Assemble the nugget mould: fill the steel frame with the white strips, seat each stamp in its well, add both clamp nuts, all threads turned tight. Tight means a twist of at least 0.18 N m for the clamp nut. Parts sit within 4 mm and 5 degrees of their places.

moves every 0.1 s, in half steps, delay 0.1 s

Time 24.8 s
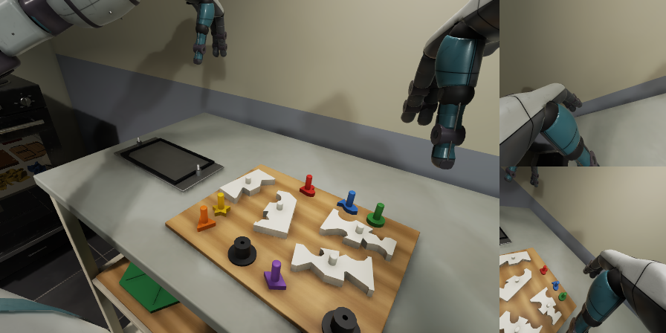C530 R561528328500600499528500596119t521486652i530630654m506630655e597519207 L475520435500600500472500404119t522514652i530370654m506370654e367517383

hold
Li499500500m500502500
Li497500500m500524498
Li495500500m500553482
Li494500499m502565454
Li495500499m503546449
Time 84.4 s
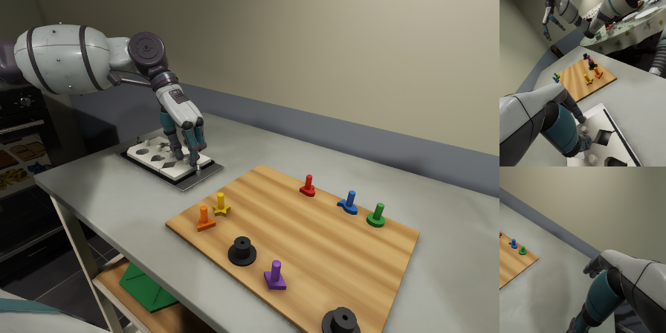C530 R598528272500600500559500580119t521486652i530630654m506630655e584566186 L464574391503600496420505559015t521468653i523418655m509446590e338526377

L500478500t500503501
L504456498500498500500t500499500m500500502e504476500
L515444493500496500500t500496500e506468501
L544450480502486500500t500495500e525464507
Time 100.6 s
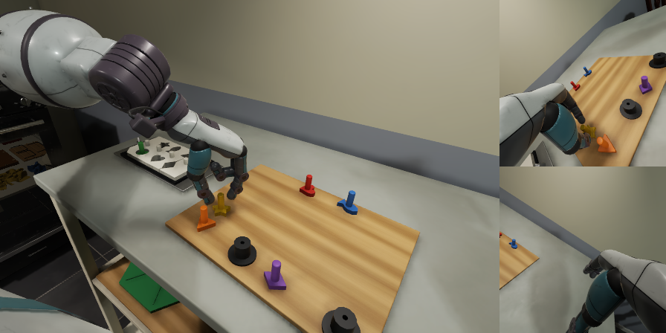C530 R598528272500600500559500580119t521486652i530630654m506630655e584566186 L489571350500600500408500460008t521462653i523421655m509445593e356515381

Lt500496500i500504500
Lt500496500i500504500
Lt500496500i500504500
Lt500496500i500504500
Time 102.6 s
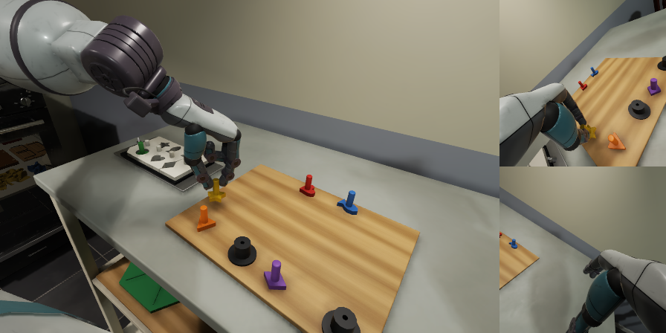C530 R598528272500600500559500580119t521486652i530630654m506630655e584566186 L484564358500600500412500453000t521456653i524427654m509445580e347510378

L435490588500474500500
L435494590500472500500e432504477
L434498592502472500500e436502475
L434498592502472500500e442504476
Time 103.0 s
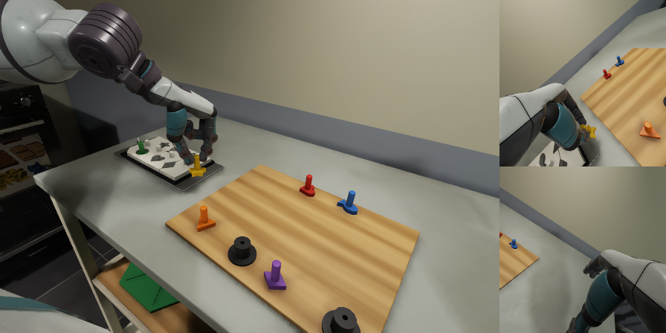C530 R598528272500600500559500581119t521486652i530630654m506630655e584566186 L470562376501600500422501437000t521456653i524427654m509445579e333512373

L435498590502472502500e448506479
L433502590500472502500e456508479
L435502590502472500500e458504478
L435502590502472500500e462506480
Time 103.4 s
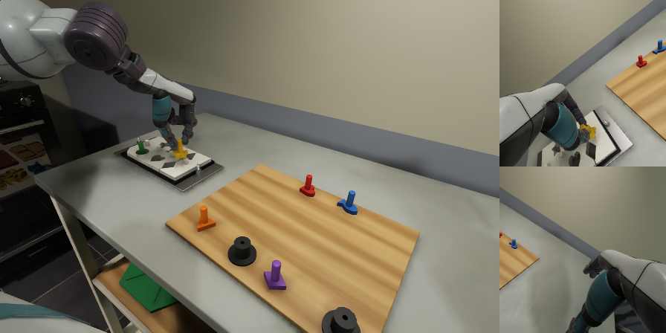C530 R598528272500600500559500581119t521486652i530630654m506630655e584566186 L457562395501600500436500423000t521456653i524427654m509445579e323514369

L437504588502474500500e468508483
L442512579502476502500e475512487
L451514567502478500500e483510490
L467518547502484500500e485506492
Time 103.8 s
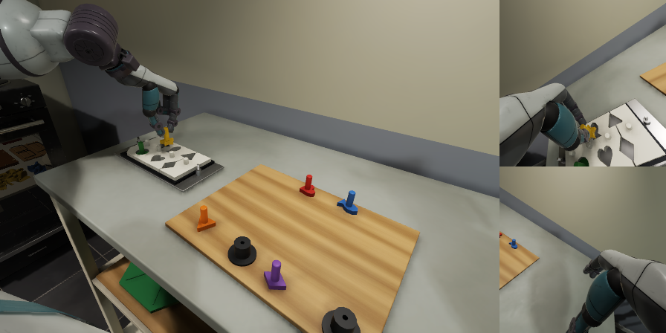C530 R598528272500600500559500580119t521486652i530630654m506630655e584566186 L444563412500600501451501413000t521456653i524427654m509445579e317515366

L483520524
L495516508
hold
hold
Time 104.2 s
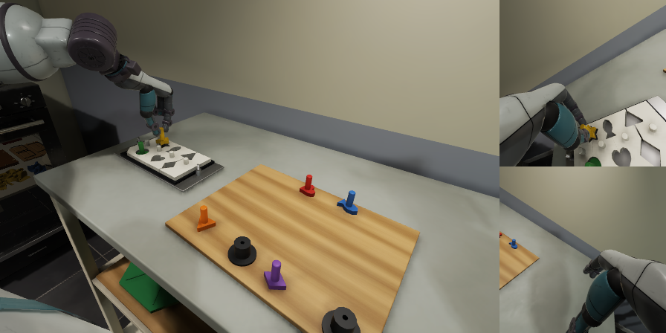C530 R598528272500600500559500580119t521486652i530630654m506630655e584566186 L441567417501600501456501410000t521456653i524427654m509445579e316517365

hold
L500502498
L500504498502498500500
L500506500
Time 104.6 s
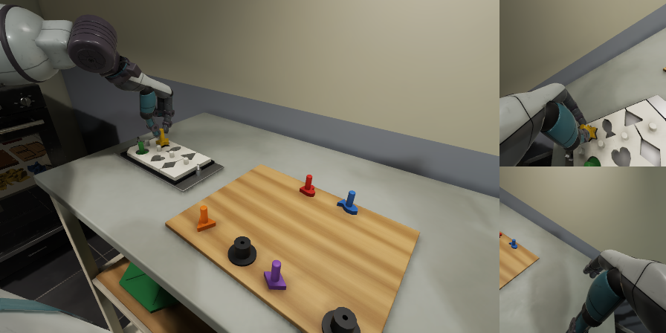C530 R598528272500600500559500580119t521486652i530630654m506630655e584566186 L441567417500600502456502410000t521456653i524427654m509445579e316517365

L500508500
L500510500
L500512500
L500514500
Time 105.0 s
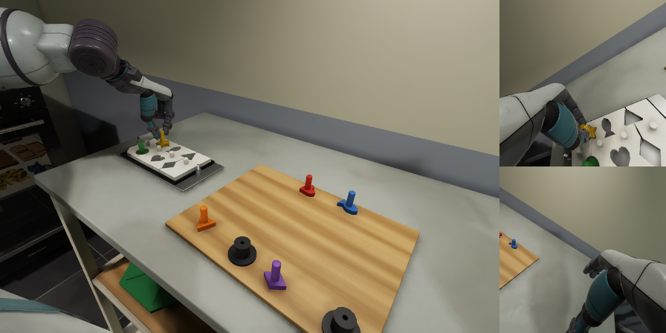C530 R598528272500600500559500580119t521486652i530630654m506630655e584566186 L441569417500600502456502410000t521456653i524427654m509445579e316518365

L500514500
L500512500
L500510500
L500508500
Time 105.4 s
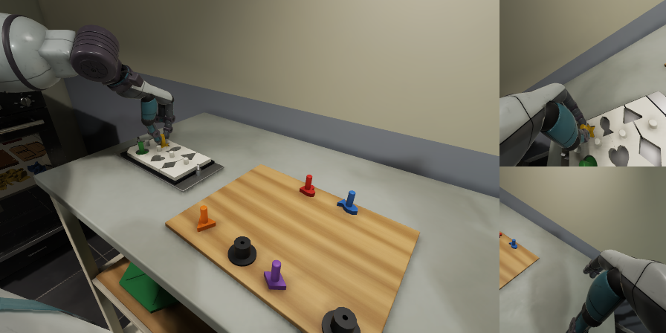C530 R598528272500600500559500580119t521486652i530630654m506630655e584566186 L441572417500600502456502410000t521456653i524427654m509445579e316519366

L500506500
L500504500
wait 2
Lt501497499i501503499
Lt500501500i500501500
Li500499500
Lt500501500
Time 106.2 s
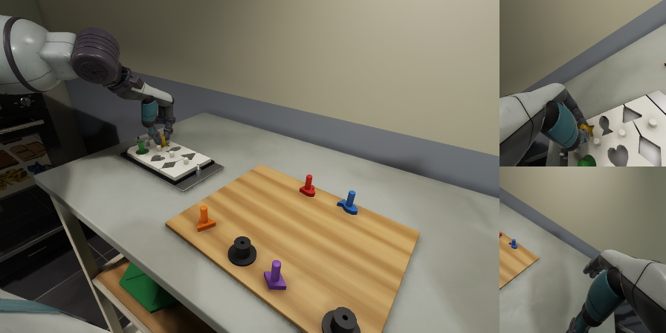C530 R598528272500600500559500580119t521486652i530630654m506630655e584566186 L441572417500600502456502410001t521457653i524426654m509445579e316519366

Li500499500
Lt500501500i499499500
Lt500506500i499495500m500500501
Lt500507500i499494500m500501506
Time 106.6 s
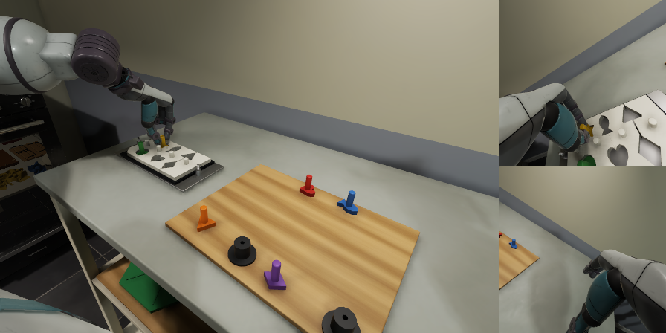C530 R598528272500600500559500580119t521486652i530630654m506630655e584566186 L441573417500600502456502410004t521459653i524424654m509445580e316519366

Lm500501505
Lm500503506
L500494500m500502505
L500484500m500501505
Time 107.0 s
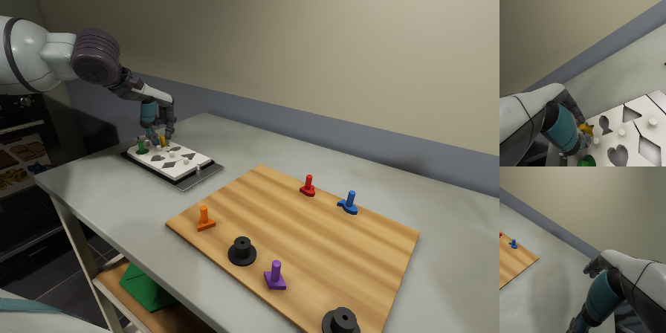C530 R598528272500600500559500580119t521486652i530630654m506630655e584566186 L441572417500600502456502410010t521464653i523419654m509448587e316519366

L500466500
L500448500m500499502e502474498
L519444490500502500500m500499502e516470506
L553460473500504500500e540474520
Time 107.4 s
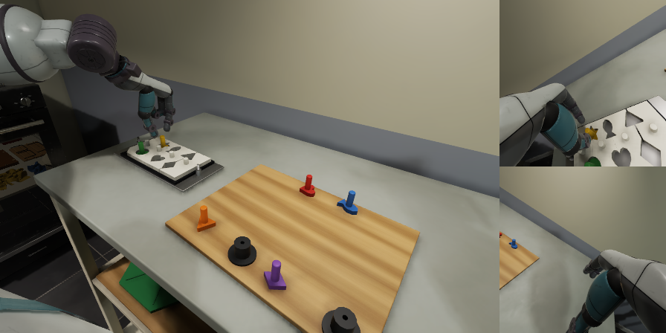C530 R598528272500600500559500581119t521486652i530630654m506630655e584566186 L442563416501600502456502410011t521464653i523419654m509447591e317515366

L582480460500504500500m500499502e563478533
L595494455500504500500e577480538
L597498454500506500500
L595498451498506500500
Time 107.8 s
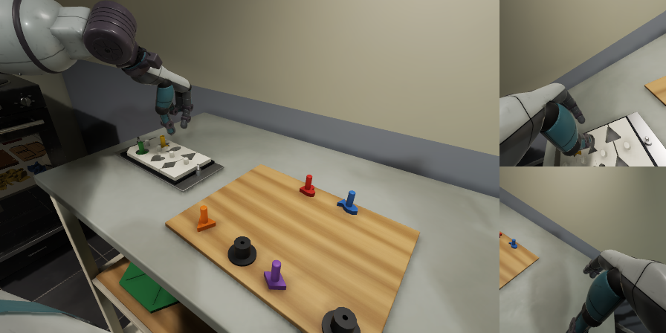C530 R598528272500600500559500580119t521486652i530630654m506630655e584566186 L460561407501600502453502412011t521464653i523419654m509446592e331512373

L595496451498506500500e589486531
L595498451500506500500e592484527
L598498450500506500500e594484526
L598502450500506500500e596488522
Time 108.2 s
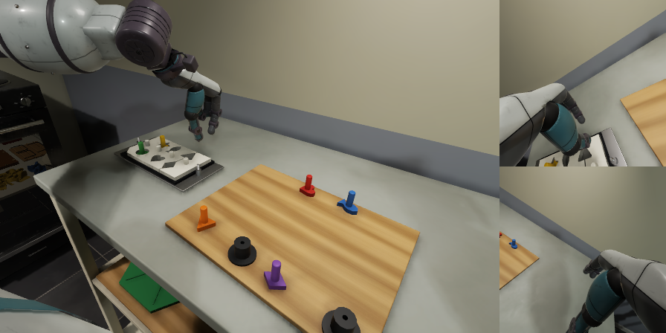C530 R598528272500600500559500580119t521486652i530630654m506630655e584566186 L480560397500600501449501414011t521464653i523419654m509446592e350509379

L597500452500504500500e595492518
L595500453500504500500e597492514
L595502451498506500500e598494510
L595500451500506500500e598492504
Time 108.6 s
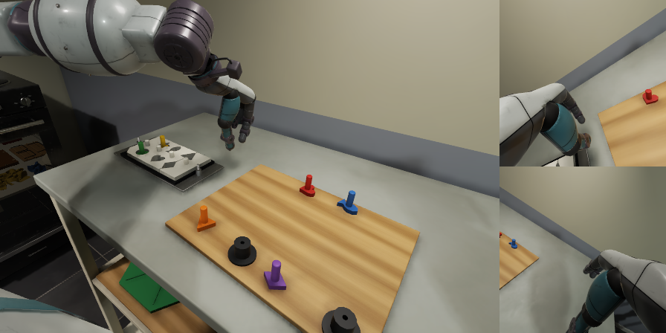C530 R598528272500600500559500580119t521486652i530630654m506630655e584566186 L499560387500600501446500416011t521464653i523419654m509446592e370507381

L597500452500506498500e598492502
L597500452500506498500
L595504451
L591506453500506500500e596498490
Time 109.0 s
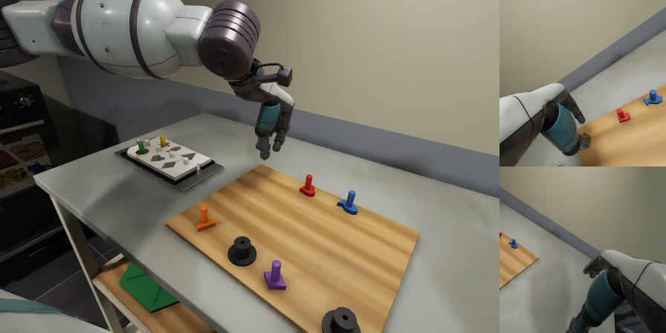C530 R598528272500600500559500580119t521486652i530630654m506630655e584566186 L519561377500600500443500418011t521464653i523419654m509446593e391506381

L583510458
L570512465500504498500
L549516475
L525516486500502498500
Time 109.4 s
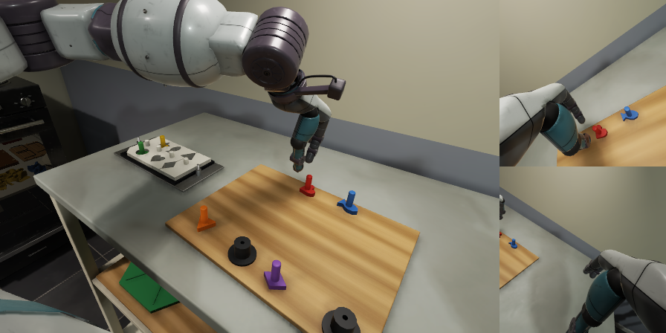C530 R598528272500600500559500580119t521486652i530630654m506630655e584566186 L534563370500600500441500419011t521464653i523419654m509446593e406507379

L511514493
hold
L500502500
hold
